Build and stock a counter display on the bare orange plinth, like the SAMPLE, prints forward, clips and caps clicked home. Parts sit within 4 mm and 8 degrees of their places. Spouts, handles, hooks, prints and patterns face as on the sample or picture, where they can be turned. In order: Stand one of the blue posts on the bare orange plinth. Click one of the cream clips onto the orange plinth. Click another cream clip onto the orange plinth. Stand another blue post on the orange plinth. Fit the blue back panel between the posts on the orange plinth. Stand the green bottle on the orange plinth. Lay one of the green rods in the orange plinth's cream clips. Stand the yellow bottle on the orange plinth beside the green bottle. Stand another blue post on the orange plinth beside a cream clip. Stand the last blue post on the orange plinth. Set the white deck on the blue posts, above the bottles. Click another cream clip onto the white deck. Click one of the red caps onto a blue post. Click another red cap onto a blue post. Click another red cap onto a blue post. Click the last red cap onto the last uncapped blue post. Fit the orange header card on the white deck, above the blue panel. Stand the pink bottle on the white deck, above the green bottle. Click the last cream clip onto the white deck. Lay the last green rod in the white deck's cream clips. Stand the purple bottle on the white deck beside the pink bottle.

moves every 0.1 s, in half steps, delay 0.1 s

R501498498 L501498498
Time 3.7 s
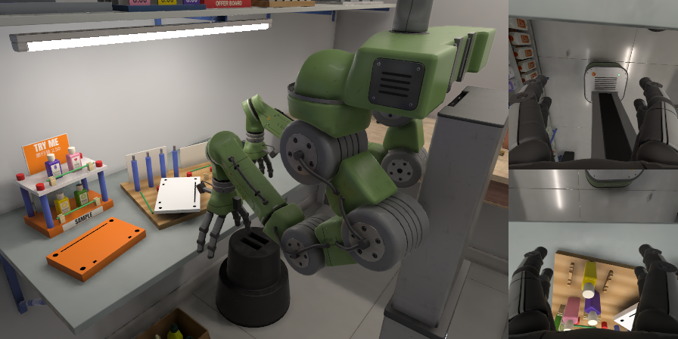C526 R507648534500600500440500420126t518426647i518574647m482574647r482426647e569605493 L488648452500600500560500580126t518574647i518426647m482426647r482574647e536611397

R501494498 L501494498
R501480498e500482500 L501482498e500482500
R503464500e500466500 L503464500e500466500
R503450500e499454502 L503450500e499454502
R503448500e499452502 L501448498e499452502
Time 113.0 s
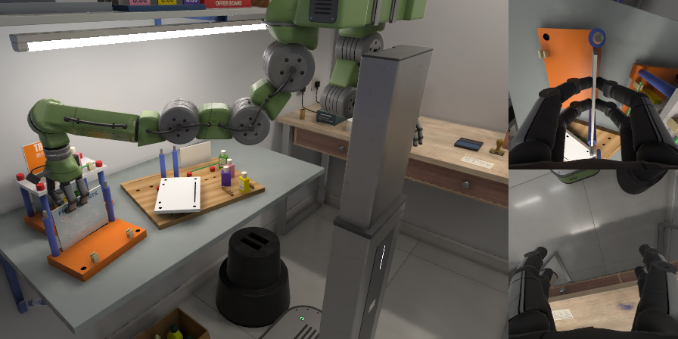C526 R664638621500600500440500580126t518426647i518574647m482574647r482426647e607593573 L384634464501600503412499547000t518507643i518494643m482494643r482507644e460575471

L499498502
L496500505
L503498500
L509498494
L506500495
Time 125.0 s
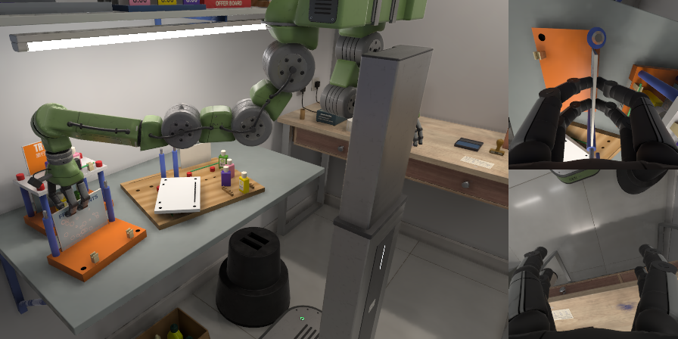C526 R664638621500600500440500580126t518426647i518574647m482574647r482426647e607593573 L383638465498600503412497547000t518508644i518494643m482494643r482507644e461578472

L503508500
L503510500
L503508500
hold
L503506500500500500500
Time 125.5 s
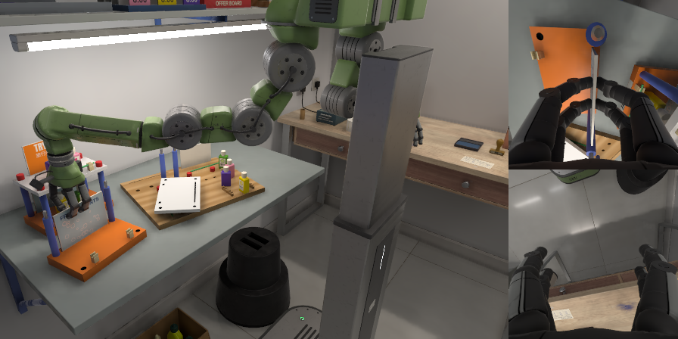C526 R664638621500600500440500580126t518426647i518574647m482574647r482426647e607593573 L384639465498600503412497547000t518508644i518494643m482494643r482507644e461579472

L501506498
Li499522487m499524485r499474483
L502504497t500493497i500511495m500512494r500487494
L502500497t500501500i500501500m500501500r500499500
Li500499500m500499500r500501500
Lt500501500i500499500m500499500r500501500
Lt500502500i500498500m500498500r500501500
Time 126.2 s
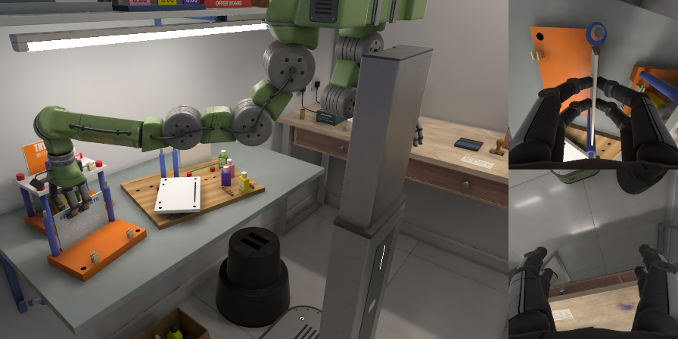C526 R664638621500600500440500580126t518426647i518574647m482574647r482426647e607593573 L383639465498600503412497547001t518510644i518492644m482492644r482509644e461579472

Lt500503500i500497500m500497500r500502500
Lt500504500i500497500m500497500r500503500
Lt500501500
Lt500503501i500495501m500495501r500505501
Lt500504502i500494502m500494502r500505502
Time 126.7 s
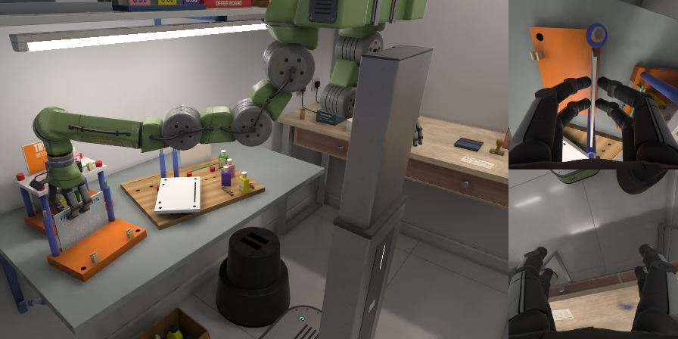C526 R664638621500600500440500580126t518426647i518574647m482574647r482426647e607593573 L383639465498600503412497547008t518513644i518489644m482489644r482512644e461579472

Lt500505502i500494502m500494502r500505502
Li500495502r500504501
Lt500502501
L503484500t500507501i500493501m500493501r500507501
L503462500t500507500i500493500r500507500
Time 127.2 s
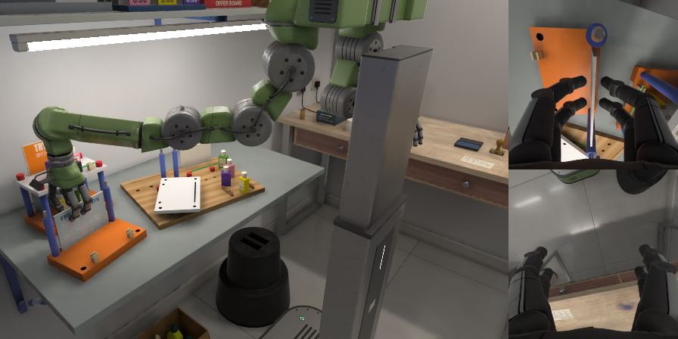C526 R664638621500600500440500580126t518426647i518574647m482574647r482426647e607593573 L383639465498600503412497547020t518518646i518482646m482482646r482518646e461579472

L504448501i500494500
L508448506m500497500r500503500
L517452523m500498500
L531458546
L546464572
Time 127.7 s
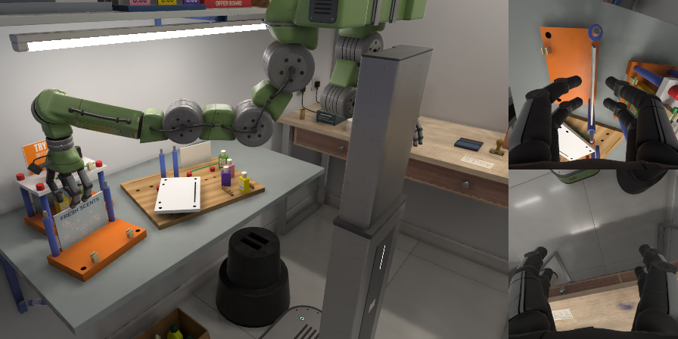C526 R664638621500600500440500580126t518426647i518574647m482574647r482426647e607593573 L386627468498600503412497546033t518525646i518475646m482476647r482524647e464575475

L561470594500502500500
L573478606
L578488609498502499500
L578496612500504497500
L577502611501504498500
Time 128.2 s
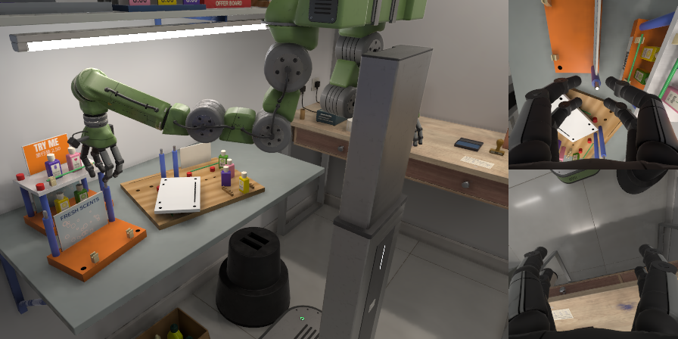C526 R664638621500600500440500580126t518426647i518574647m482574647r482426647e607593573 L403621494497600502412496548033t518525646i518475646m482475647r482525647e480580486

L579506608501504498500
L580510606500504497500
L580512606500506497500
L580514606501506498500e543512530
L582516607501506498500e539510527
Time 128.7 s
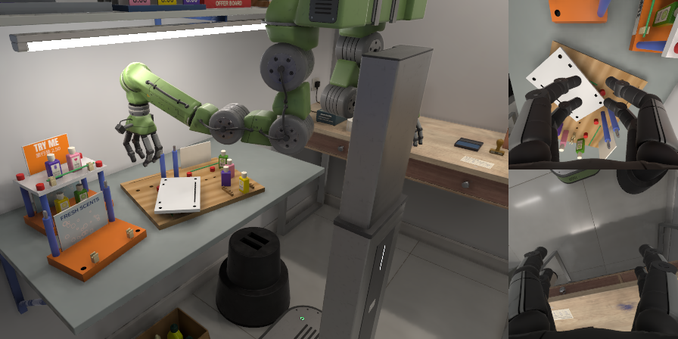C526 R664638621500600500440500580126t518426647i518574647m482574647r482426647e607593573 L423623523497600501414497552033t518525646i518475646m482475647r482525647e494584494

L582516607501506498500
L581516604501508498500
L581518602501508496500
L581518602501506496500
L580518603501506498500
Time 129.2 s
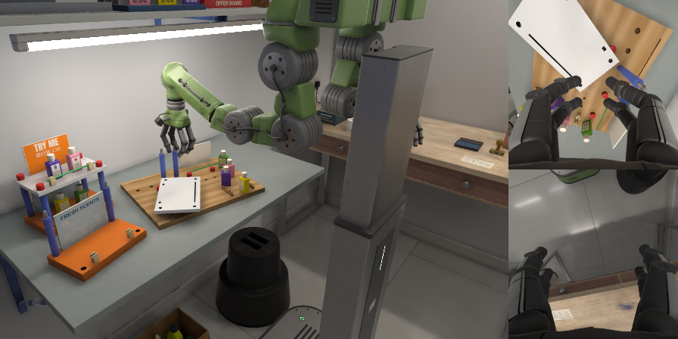C526 R664638622500600500440500580126t518426647i518574647m482574647r482426647e607593573 L445628552499600501418499557033t518525646i518475646m482475647r482525647e501588503

L583516603501508498500
L583516603501508498500
L581518602501508498500
L579520600501508498500
L572522590501508498500
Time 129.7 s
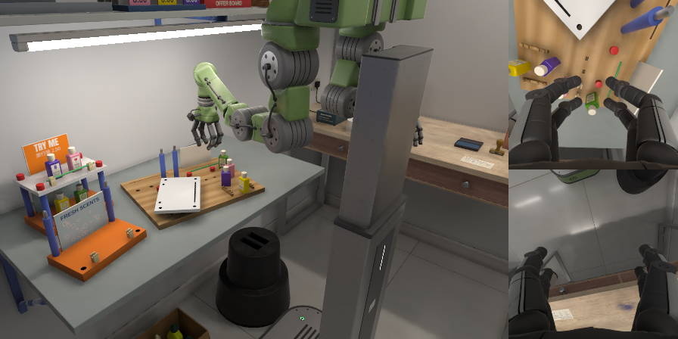C526 R664638622500600500440500580126t518426647i518574647m482574647r482426647e607593573 L467632580499600500422500562033t518525646i518475646m482475647r482525647e505590517

L560522573501506498500
L542524550501504498500
L523526525
L508520509503502500500
hold
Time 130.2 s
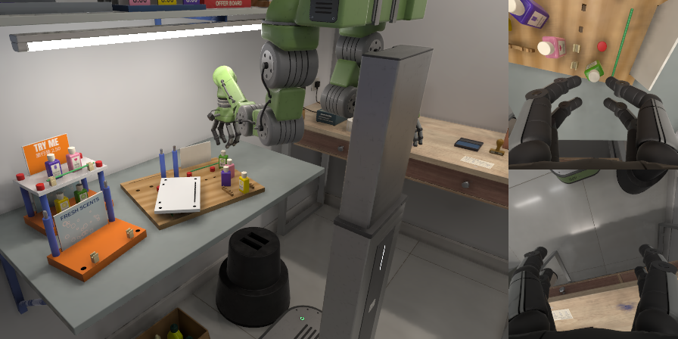C526 R664639622500600500440500580126t518426647i518574647m482574647r482426647e607593572 L479639595500600499424501565033t518525646i518475646m482475647r482525647e507592525

hold
L500498497
Lm500501500r500499500
L500506497i500501500m500502500r500498500
L500518497t500494498i500509497m500510497r500490497
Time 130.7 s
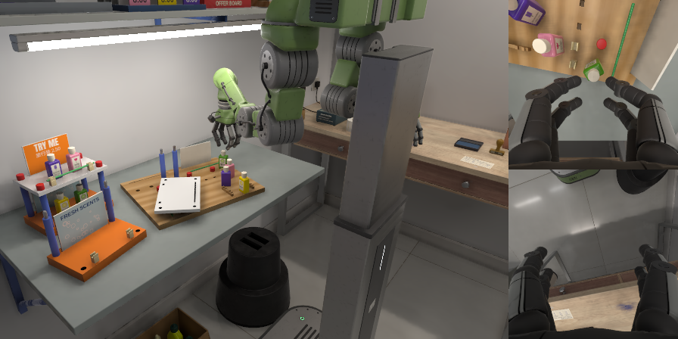C526 R664638622500600500440500580126t518426647i518574647m482574647r482426647e607593573 L479640595500600500425500566033t518525646i518475646m482475647r482524647e507593525

L498528496502502501500t500498500i500502500m500502500r500498500
L500530497t500496499i500506498m500507498r500493498
L501522496t500491498i500513496m500514496r500486496
Lt500499500i500502500m500502500r500498500
Lt500503501i500496502m500494502r500506502
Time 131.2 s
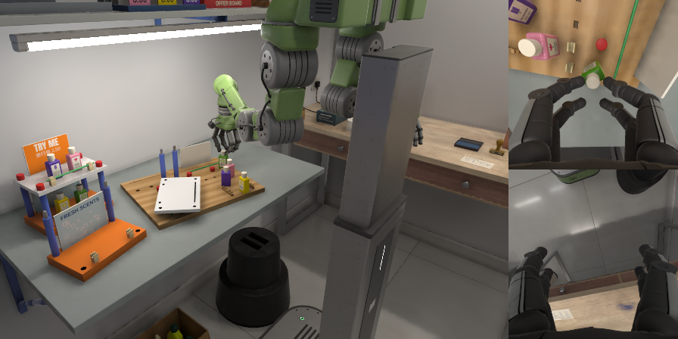C526 R664638622500600500440500580126t518426647i518574647m482574647r482426647e607593573 L478646595500600500425499567016t518517645i518485644m482487644r482512644e507596524

Lt500505502i500492503
L500500497
Li500498501
hold
L498500496
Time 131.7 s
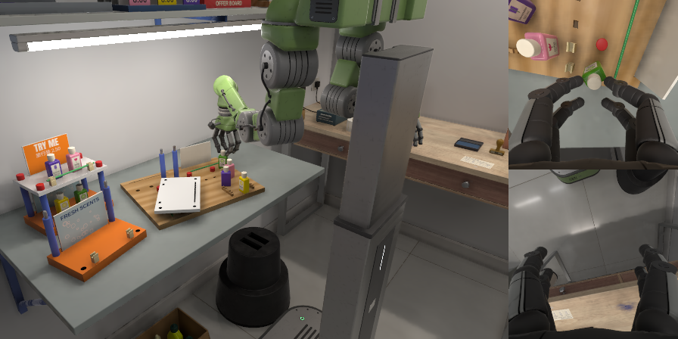C526 R664638622500600500440500580126t518426647i518574647m482574647r482426647e607593573 L478646595500600500425499567028t518522647i518478647m482479646r482521646e507596524

Lt500499500
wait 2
Lt500497500i500504500m500503500r500497500
Lt500491500i500506500m500509500r500491500
Lt500495500m500510500r500495500
Lt500495500i500506500m500505500r500495500
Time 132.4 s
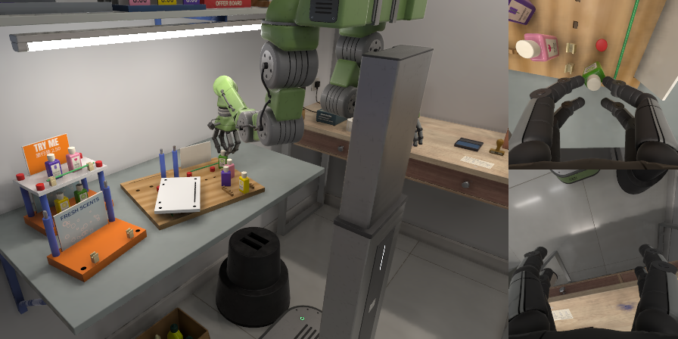C526 R664638622500600500440500580126t518426647i518574647m482574647r482426647e607593573 L478646595500600500425499567019t518517647i518482647m482483647r482517647e507596524

Lt500499500i500502500r500499500
Lt500493497i500510496m500507496r500491496
Lt500487494i500517492m500515493r500484493
Lt500484493i500522490m500519491r500480491
Lm500513494r500486494
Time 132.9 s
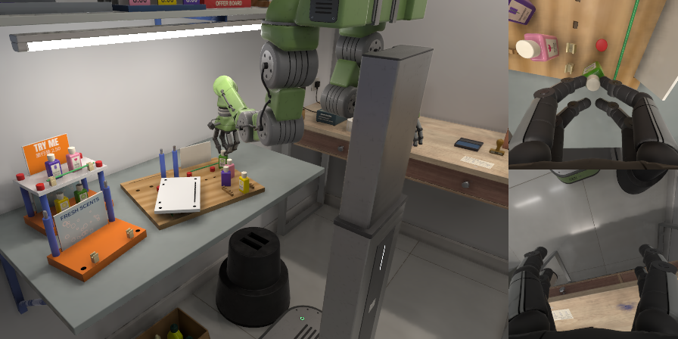C526 R664638622500600500440500580126t518426647i518574647m482574647r482426647e607593573 L478646595500600500425499567014t518514646i518484646m482494643r482506643e507596524

Lm500512495
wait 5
L502496497
hold
hold
L500496497
L498482493
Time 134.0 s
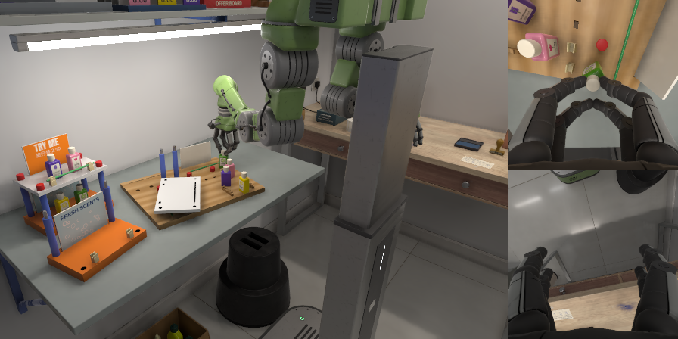C526 R664638622500600500440500580126t518426647i518574647m482574647r482426647e607593573 L478646595500600500425499567013t518514646i518485646m482495643r482506643e507596524

L494468488500496500500
L482460471500490500500
L466460449500484500500
L446464422498478499500
L433470404498470499500
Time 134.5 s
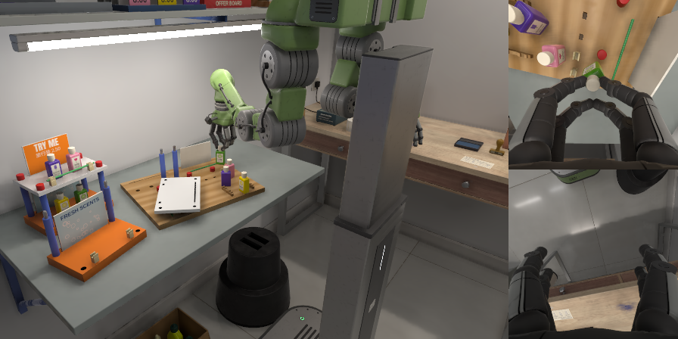C526 R664639622500600500440500580126t518426647i518574647m482574647r482426647e607593573 L473638587499600501420499560013t518514646i518485646m482495643r482506643e506593518

L425476390498466499500
L423480386497464498500
L426484386497464498500
L426486386496464499500
L428488383496464499500
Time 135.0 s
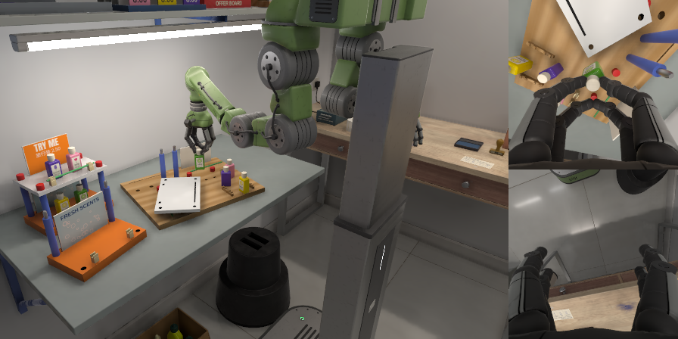C526 R664638622500600500440500580126t518426647i518574647m482574647r482426647e607593573 L454632559501600500405501532013t518514646i518485646m482495643r482506643e502592503

L430490381496464499500
L434492379496464499500
L435494378497464500500
L438494377497464500500
L439496376499464502500
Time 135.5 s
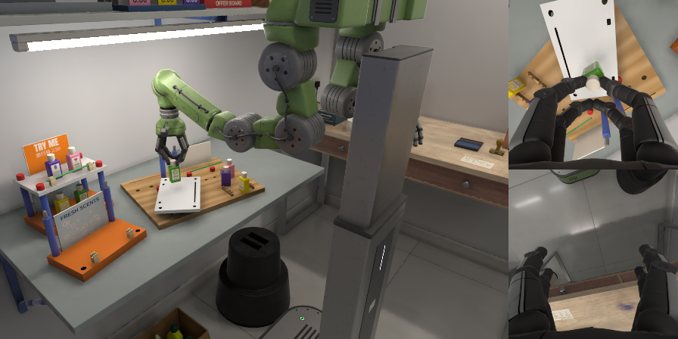C526 R664638622500600500440500580126t518426647i518574647m482574647r482426647e607593573 L436630528502600499400502500013t518514646i518485646m482495643r482506643e498590493

L439498376499464502500
Re500502500 L439500376499466502500e475484466
L438504377498466503500e470488467
L438510380499466504500e463498467
L436520383499468504500
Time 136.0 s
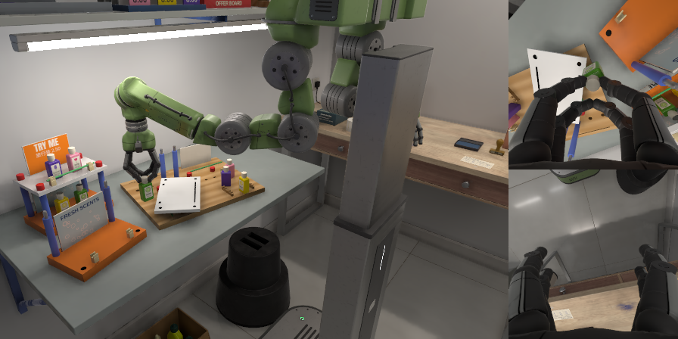C526 R664639621500600500440500580126t518426647i518574647m482574647r482426647e607594573 L419630496502600500405502468013t518514646i518485646m482495643r482506643e490589484

L433522389499470504500
L443528409499476504500
L458530433498482503500
L477532460499490502500
L491530483499496502500
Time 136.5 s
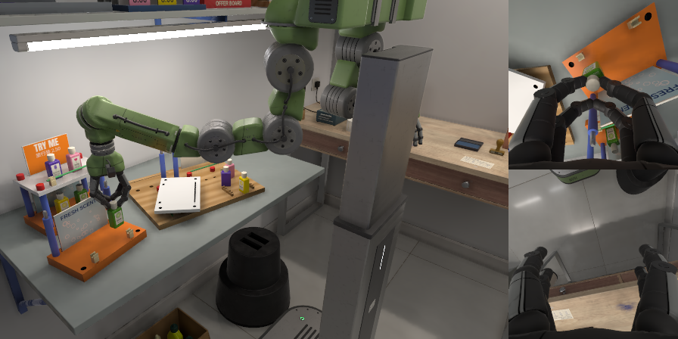C526 R664638621500600500440500580126t518426647i518574647m482574647r482426647e607594573 L405637472500600500415500448013t518514646i518485646m482495643r482506643e480591477

L499520494
hold
hold
hold
hold
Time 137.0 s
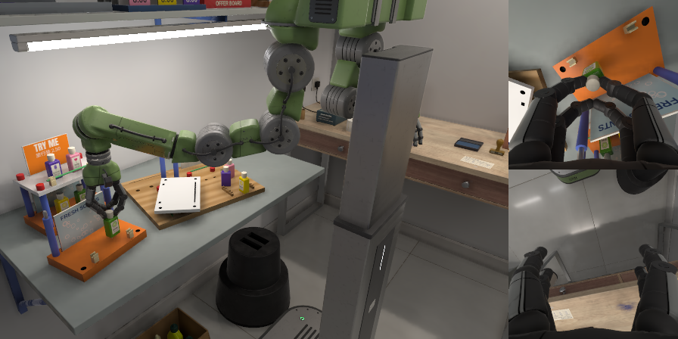C526 R664638621500600500440500580126t518426647i518574647m482574647r482426647e607594573 L405641471500600499415499447013t518514646i518485646m482495643r482506643e480593477

hold
L502498501
hold
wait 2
L502506497502502501500
L504514495504506501500
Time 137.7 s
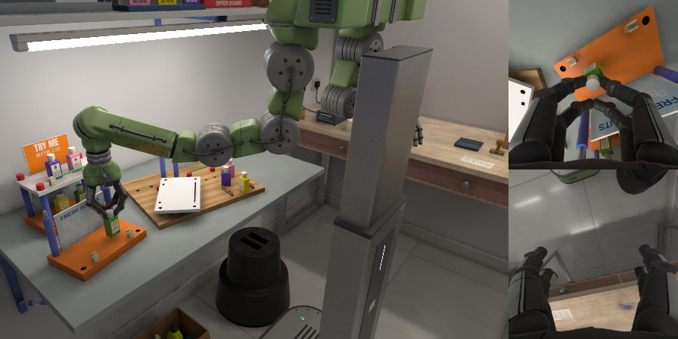C526 R664638621500600500440500580126t518426647i518574647m482574647r482426647e607594573 L404641471500600499415499448013t518514646i518485646m482495643r482506643e480593477

L502516497
L501514498
L501508498
hold
hold
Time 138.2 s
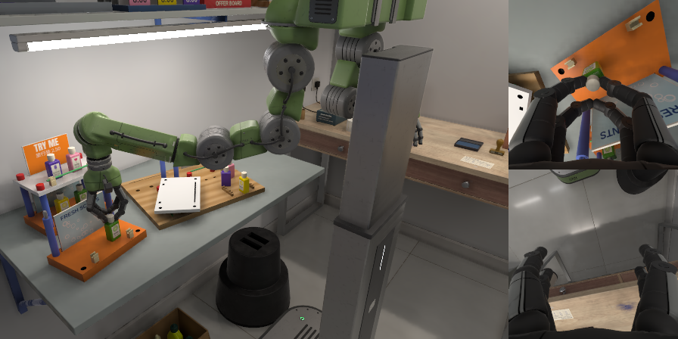C526 R664638621500600500440500580126t518426647i518574647m482574647r482426647e607594573 L405645471499600501414500450013t518514646i518485646m482495643r482506643e481594476

Lt500489496i500516494m500509496r500491496
Lt500496499i500506498m500503499r500497499
Lt500501500i500499500m500499500r500501500
Lt500501500i500499500m500499500r500501500
Lt500502500i500498500m500498500r500502500
Lt500502500i500498500m500498500r500502500
Lt500506500i500495500m500492501r500508501
Lt500504500m500490502r500510502
Lt500503500i500498500m500490502r500510502
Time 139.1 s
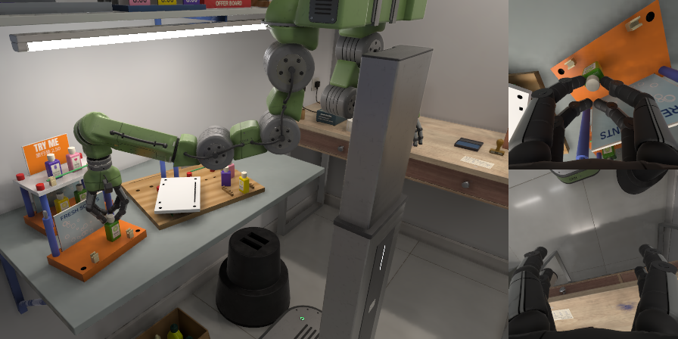C526 R664638621500600500440500580126t518426647i518574647m482574647r482426647e607594573 L405645471499600501414500450024t518519647i518480647m482489644r482512644e481594476

Lm500492502r500507502
hold
Lr500503501
hold
Lm500499500
hold
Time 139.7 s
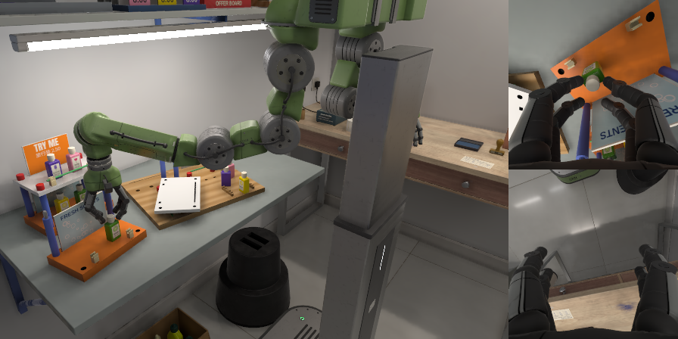C526 R664638621500600500440500580126t518426647i518574647m482574647r482426647e607594573 L405645471499600501414500450026t518521647i518478647m482479647r482521647e481594476

L503496500
L503480500
L503462500
L508460503
L519470512
L538480526
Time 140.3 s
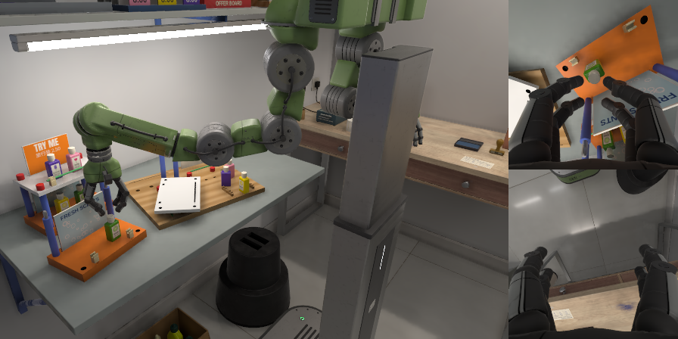C526 R664638621500600500440500580126t518426647i518574647m482574647r482426647e607594573 L406637472499600501414500450026t518521647i518478647m482479647r482521647e482592477

L555484537
L556494535
L545502529
L525504514
L508502503
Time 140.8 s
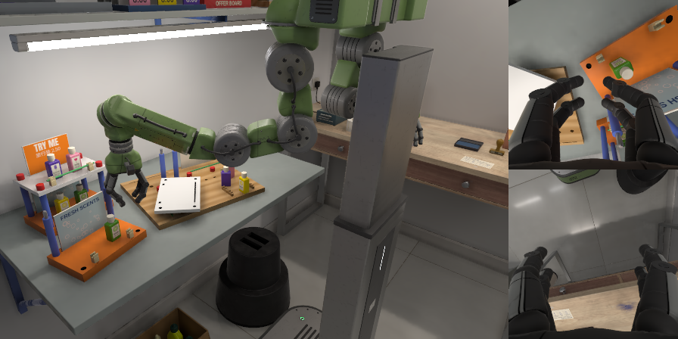C526 R664638622500600500440500580126t518426647i518574647m482574647r482426647e607594573 L418636480499600501414499450026t518521647i518478647m482479647r482521647e492594480

hold
hold
hold
hold
Lt500503501i500498501m500497501r500503501
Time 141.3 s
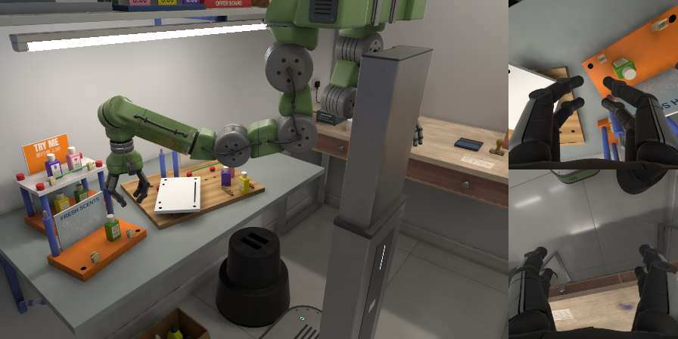C526 R664638621500600500440500580126t518426647i518574647m482574647r482426647e607594573 L418636480499600501414500450026t518521647i518478647m482479647r482521647e492594480

Lt500516504i500485504m500485504r500515504
Lt500534504i500466504m500466504r500534504
Lt500541501i500455500m500455500r500544500
Lt500535497i500461496m500461496r500539496
Lt500521496m500476495
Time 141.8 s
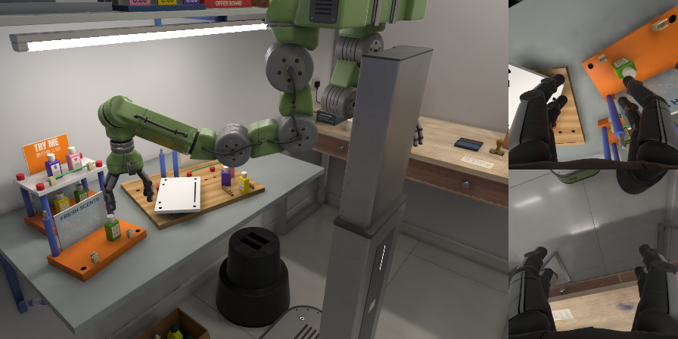C526 R664638621500600500440500580126t518426647i518574647m482574647r482426647e607594573 L418636480499600501414500450110t518563650i518437650m482437650r482563650e492594480

Lt500513497
Lt500507498
hold
Lt500500499
L507498510500502497500t500493500i500505500m500506500r500495500
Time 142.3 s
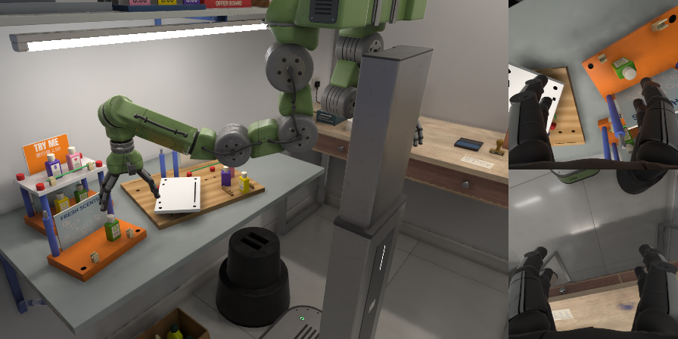C526 R664638621500600500440500580126t518426647i518574647m482574647r482426647e607594573 L418636480499600501414500450126t518575647i518427647m482427647r482573647e492594480

L515496529498508496500t500487500i500511500m500511500r500489500
L525494549498514496500t500487500i500511500m500512500r500489500
L533492565498516493500t500490500i500510500m500511500r500489500
L536490572499518492500t500493500i500510500m500511500r500489500
L536492572499520492500t500495500i500510500m500511500r500489500
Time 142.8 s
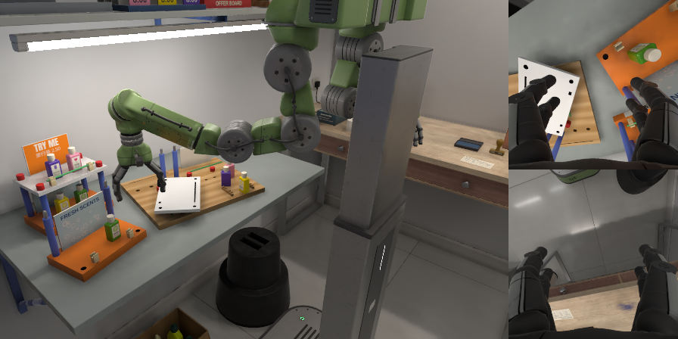C526 R664638621500600500440500580126t518426647i518574647m482574647r482426647e607594573 L425635494505600499408504460102t518559647i518441647m482442647r482558647e495592484

L534492574500522493500t500495500i500510500m500511500r500489500
L534494574500522493500t500494500i500510499m500511498r500489499
L533494573499522494500t500493500i500510497m500512494r500489495
L536496572501522496500t500492500i500511493m500512489r500489490
L536496572502524497500t500491499i500513487m500513486r500487485
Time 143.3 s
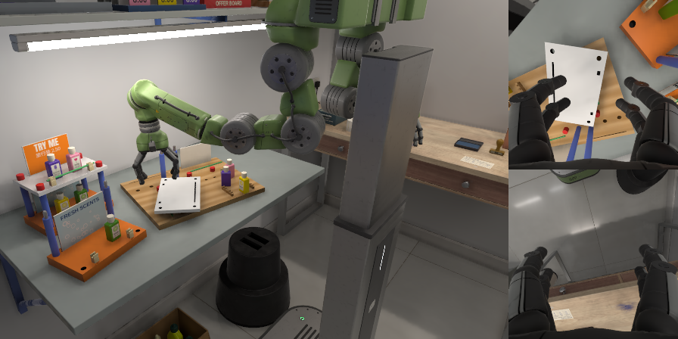C526 R664638621500600500440500580126t518426647i518574647m482574647r482426647e607594573 L434633514509600496402508480076t518549647i518458644m482461641r482540643e498589490

L534494574503524500500t500491495i500512486m500511489r500489488
L534494574503524500500t500491492i500511490m500510494r500489493
L534496574503526500500t500491489i500510496m500509498r500490498
L534498571503526500500t500489488i500510499m500511499r500489499
L534498571504526501500t500490492i500512500m500511500r500488500
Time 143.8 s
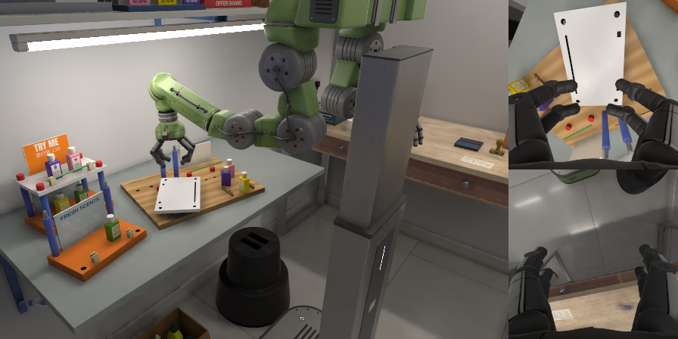C526 R664638622500600500440500580126t518426647i518574647m482574647r482426647e607594573 L443632534509600495400509503043t518534635i518475631m482477631r482523631e500588496

L536496572503526502500t500492496i500506500m500505500r500495500
L538494572503528502500t500494499i500505500m500505500r500495500
L540496570504528501500t500495500i500504500
L540496570506528502500t500493500
L541496569503528502500t500493500e508494529
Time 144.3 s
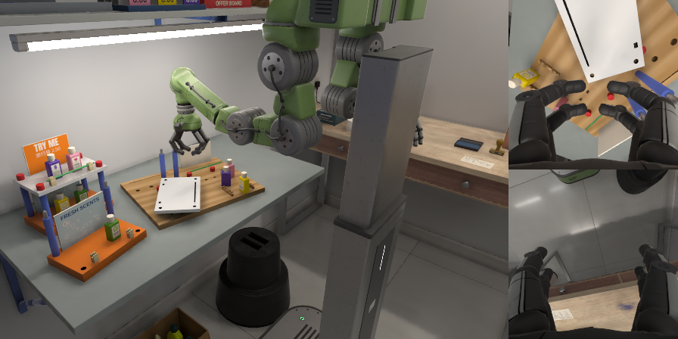C526 R664638622500600500440500580126t518426647i518574647m482574647r482426647e607594573 L453631554505600496404506529023t518523631i518484631m482485631r482515631e502588503

Re500500500 L542496567503528502500t500493499e509484527
L542496567504526501500t500494499e507488530
L542498567504526501500t500498498i500504498m500503498r500496498e505496534
Re498496499 L544496568503528502500t500499500i500500499m500500501r500499500e506498535
L542496567503528502500t500499500m500499500e505496539
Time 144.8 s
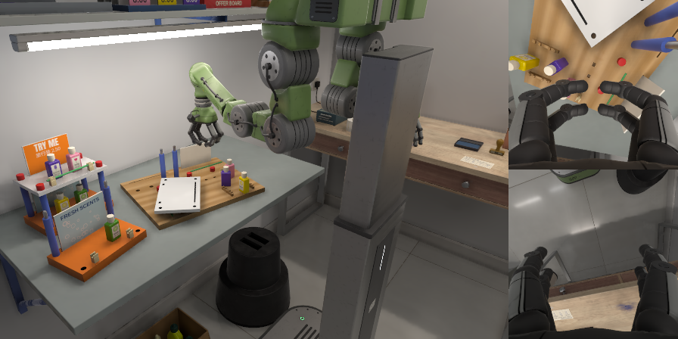C526 R664638622500600500440500580126t518426647i518574647m482574647r482426647e607594573 L464631573503600496415504552013t518516630i518487630m482487630r482513630e504586513

L542500567504526501500t500499501i500498501m500499501r500502501e505494539
L542502567504526501500
L538504569504524501500r500501500
L534508571504524501500
L526516568504520501500
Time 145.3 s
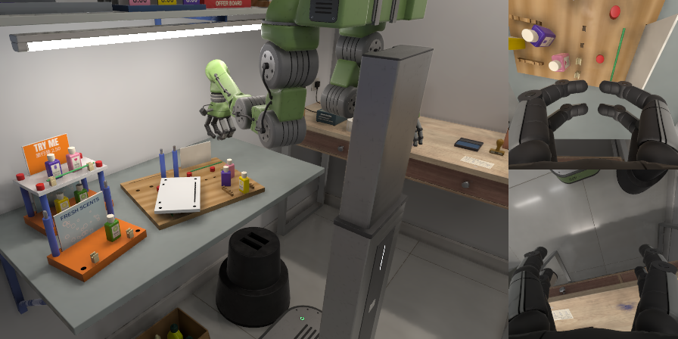C526 R664638622500600500440500580126t518426647i518574647m482574647r482426647e607593573 L475632593501600498430502571014t518515631i518485631m482485631r482515631e505584525

L517528563503516502500
L504542554503510502500
L496556542
L489568527503502500500
L489576514503500500500
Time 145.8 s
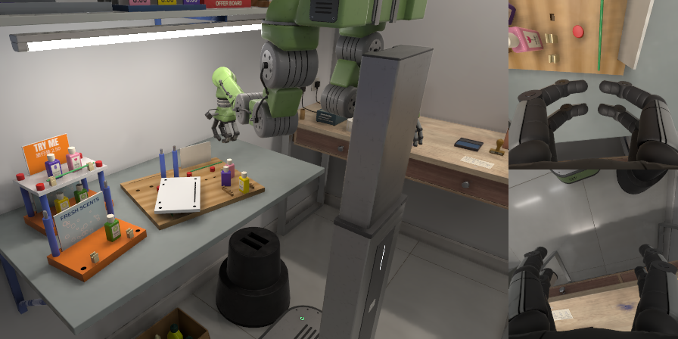C526 R664639622500600500440500580126t518426647i518574647m482574647r482426647e607593573 L476645607500600499436501577014t518515631i518485631m482485631r482515631e504585535

L492574504
L494566498
L497546498
L498520496
hold
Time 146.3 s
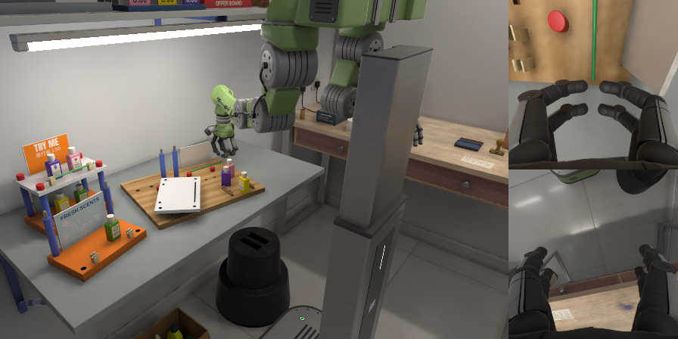C526 R664638622500600500440500580126t518426647i518574647m482574647r482426647e607593573 L475659608500600499436501577014t518515631i518485631m482485631r482515631e503590537

hold
hold
hold
L499498494
hold
hold
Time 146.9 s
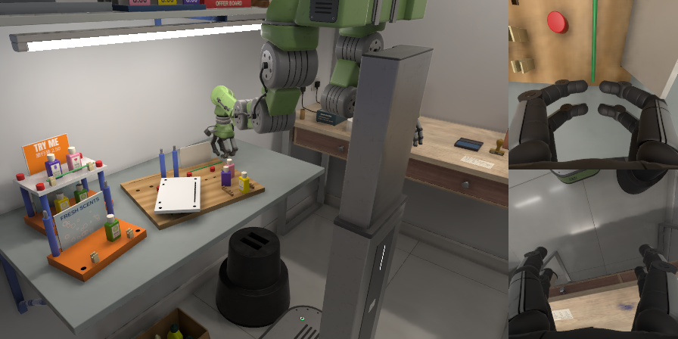C526 R664638622500600500440500580126t518426647i518574647m482574647r482426647e607593573 L475659608500600500436500577014t518515631i518485631m482485631r482515631e503590536

hold
L500514497
L498528496502500501500
L499534494
L501530496
L500516497
